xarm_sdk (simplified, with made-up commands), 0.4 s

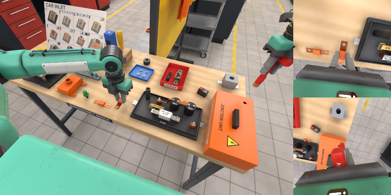R 641 -255 216, 0 -1 -100, 37 -93 1, 21. L 466 261 55, 0 0 -100, -8 -100 0, 21. Base. Camera 128 26 543, 60 21 -77, 32 -95 0
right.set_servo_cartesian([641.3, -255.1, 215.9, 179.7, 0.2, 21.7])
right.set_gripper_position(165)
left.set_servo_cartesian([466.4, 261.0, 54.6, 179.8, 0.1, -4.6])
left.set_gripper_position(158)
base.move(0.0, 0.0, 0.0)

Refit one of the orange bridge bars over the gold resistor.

right.set_servo_cartesian([641.7, -255.8, 216.0, 179.8, 0.2, 21.7])
right.set_gripper_position(0)
left.set_servo_cartesian([482.5, 177.8, 120.5, 179.8, 0.1, -4.1])
left.set_gripper_position(2)
base.move(0.0, 0.1, 0.0)
